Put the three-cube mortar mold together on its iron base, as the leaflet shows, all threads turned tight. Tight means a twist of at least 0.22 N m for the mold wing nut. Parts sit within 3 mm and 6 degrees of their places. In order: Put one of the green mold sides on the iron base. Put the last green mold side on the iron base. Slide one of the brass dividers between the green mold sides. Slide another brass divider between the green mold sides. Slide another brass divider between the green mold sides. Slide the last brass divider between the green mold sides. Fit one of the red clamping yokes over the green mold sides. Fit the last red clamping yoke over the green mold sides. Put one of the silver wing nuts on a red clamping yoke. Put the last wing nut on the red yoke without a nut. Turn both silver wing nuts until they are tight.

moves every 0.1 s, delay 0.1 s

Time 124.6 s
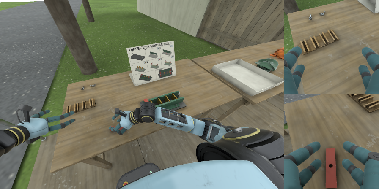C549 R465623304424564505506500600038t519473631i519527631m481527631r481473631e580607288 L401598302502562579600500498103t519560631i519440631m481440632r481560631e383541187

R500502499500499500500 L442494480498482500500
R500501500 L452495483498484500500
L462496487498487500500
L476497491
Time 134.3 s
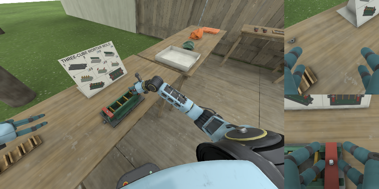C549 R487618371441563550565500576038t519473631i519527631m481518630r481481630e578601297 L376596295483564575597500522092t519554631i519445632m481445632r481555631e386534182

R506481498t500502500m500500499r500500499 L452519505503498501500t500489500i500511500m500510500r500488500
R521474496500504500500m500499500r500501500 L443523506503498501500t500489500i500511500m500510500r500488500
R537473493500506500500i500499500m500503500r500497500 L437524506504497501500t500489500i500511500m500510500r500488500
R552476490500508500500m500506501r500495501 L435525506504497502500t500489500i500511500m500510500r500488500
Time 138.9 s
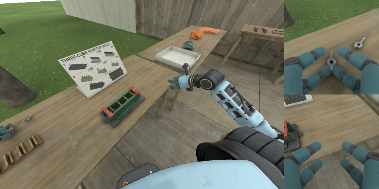C549 R551595360463564567588500548034t519475631i519525631m481525631r481475631e613588266 L311631301473554580595500532019t519518631i519482631m481492628r481508628e381577211

hold
L500500499
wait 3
L506492502
L514484505500501500500
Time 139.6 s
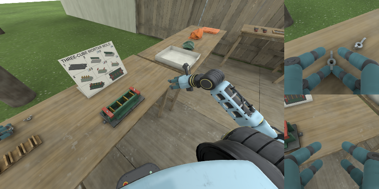C549 R551595360463564567588500548034t519475631i519525631m481525631r481475631e613588266 L311631301473554580595500532019t519518631i519482631m481492628r481508628e381577210

L530480511500503500500
L547482516500505500500
L560486521500507500500
L567490523501508499500
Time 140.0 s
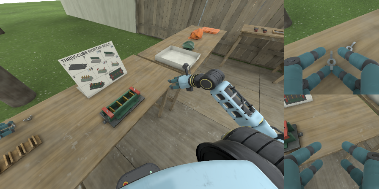C549 R551595360463564567588500548034t519475631i519525631m481525631r481475631e613588266 L320626305475554580595501530019t519518631i519482631m481492628r481508628e380570204

L570491525501509499500
L571492526501509499500
L571492526501509500500
L571492526501509500500
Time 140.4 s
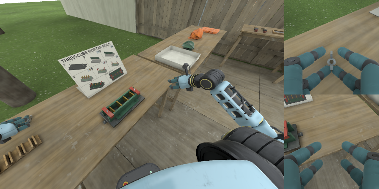C549 R551595360463564567588500548034t519475631i519525631m481525631r481475631e613588266 L341623313482554582598500522019t519518631i519482631m481492628r481508628e379565202

L572492526501508500500e499500506
L572492526501508499500e500505507
L571491526501508500500e501511510
L570492525501508500500
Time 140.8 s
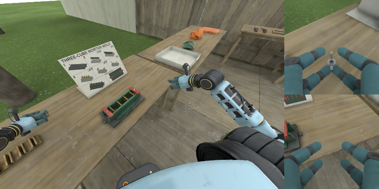C549 R551595360463564567588500548034t519475631i519525631m481525631r481475631e613588266 L362621321489553584599500513019t519518631i519482631m481492628r481508628e379566204

L570492525501508500500
L569492525501508500500
L569492525501508500500
L569492525501508500500
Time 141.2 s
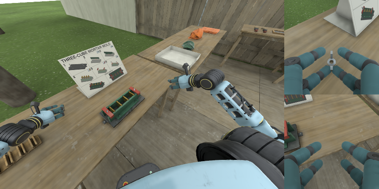C549 R551595360463564567588500548034t519475631i519525631m481525631r481475631e613588266 L384618329496553585600500505019t519518631i519482631m481492628r481508628e380573209

L570492525501508499500
L569492525501508499500e512525532
L569492525501508500500e514524535
L569492525501508500500e516523538
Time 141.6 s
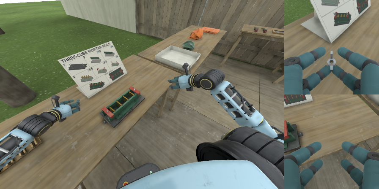C549 R551595360463564567588500548034t519475631i519525631m481525631r481475631e613588266 L405616337503552585600500497019t519518631i519482631m481492628r481508628e383581218

L570492525501508500500e519523540
L570492525501508500500e522521542
L570492525500508500500
L570491525501509500500
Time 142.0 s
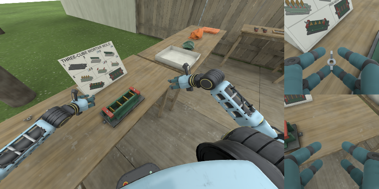C549 R551595360463564567588500548034t519475631i519525631m481525631r481475631e613588266 L427614345510552585599500489019t519518631i519482631m481492628r481508628e390588231

L569492525501509500500
L569492525501508499500
L569492525501508500500e535508544
L570492524501508500500e537504543
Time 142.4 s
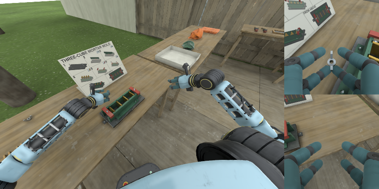C549 R551595360463564567588500548034t519475631i519525631m481525631r481475631e613588266 L448611353517551584598500480019t519518631i519482631m481492628r481508628e400593244

L569492524501508500500e538500542
L568492524500508499500e541498540
L564493522500507499500e540496537
L558493520501507500500e538494532
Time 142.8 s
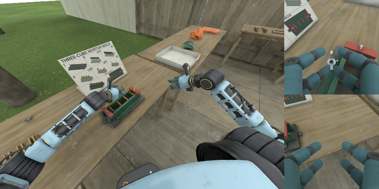C549 R551596360463564567588500548034t519475631i519525631m481525631r481475631e613588266 L469609361524551582596500472019t519518631i519482631m481492628r481508628e412593257

L550495517501506500500
L540495514501505500500
L526497508
L513498504
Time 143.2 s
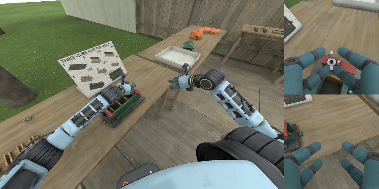C549 R551596360463564567588500548034t519475631i519525631m481525631r481475631e612588266 L485608366529551581594500466019t519518631i519482631m481492628r481508628e421591264

hold
hold
hold
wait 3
L499500498
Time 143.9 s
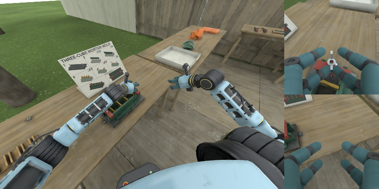C549 R551596360463564567588500548034t519475631i519525631m481525631r481475631e612588266 L487607367530551581594500465019t519518631i519482631m481492628r481508628e422591264

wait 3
L500504497
L501509496501499501500
L501511495
L501510497
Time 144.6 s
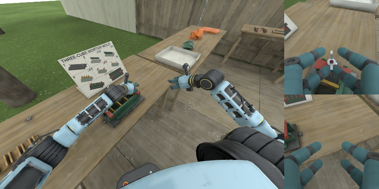C549 R551596360463564567588500548034t519475631i519525631m481525631r481475631e612588266 L487609367529550581594500466019t519518631i519482631m481492628r481508628e422592263

L500508498
L500508499
hold
hold
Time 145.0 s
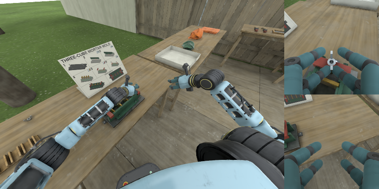C549 R551596360463564567588500548034t519475631i519525631m481525631r481475631e612588266 L487612366529550582594501466019t519518631i519482631m481492628r481508628e423593263

hold
Lm500508496r500492496
Lm500503499r500497499
Lt500501500i500499500m500499500r500501500
Lt500504500i500496500m500497500r500503500
Lt500506500i500494500m500495500r500505500
Lt500515500i500484500m500477501r500522502
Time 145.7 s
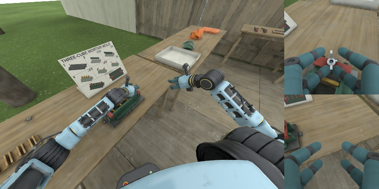C549 R551596360463564567588500548034t519475631i519525631m481525631r481475631e612588266 L487612366529550581594501466024t519520631i519480631m481489629r481510628e423593263

Lt500514500m500477502r500523502
Lr500519502
hold
hold
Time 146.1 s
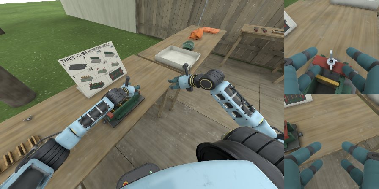C549 R551596360463564567588500548034t519475631i519525631m481525631r481475631e612588266 L487612366529550582594501466052t519534631i519466631m481468631r481532631e423593263

L499498498m500498500
L499489498
L495478497501499500500r500501500e493492504
L481470494500496500500e485491500
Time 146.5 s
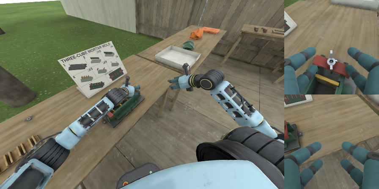C549 R551596360463564567588500548034t519475631i519525631m481525631r481475631e612588266 L487611366529550582594501466053t519535631i519465631m481466631r481534631e422593263

L464470489499491500500e476493494
L448480485499488500500e470498485
L437492482499485500500e468503477
L432502480499484500500e467505472
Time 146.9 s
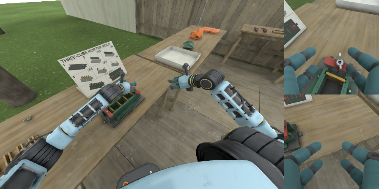C549 R551595360463564567588500548034t519475631i519525631m481525631r481475631e612588266 L476603363522551583597501474054t519535631i519465631m481466631r481535631e414591260

L430506479498483500500e469506469
L429509479498482501500e470505469
L429509479498482500500e472503468
L428510480498482501500e473501468
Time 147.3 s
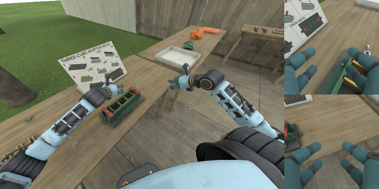C549 R551596360463564567588500548034t519475631i519525631m481525631r481475631e613588266 L455604358507552585600501491054t519535631i519465631m481466631r481535631e405593250

L428510480498482500500e475499468
L428510480498482500500e476498468
L428510479498482500500e478496469
L428510479498483500500e479495470
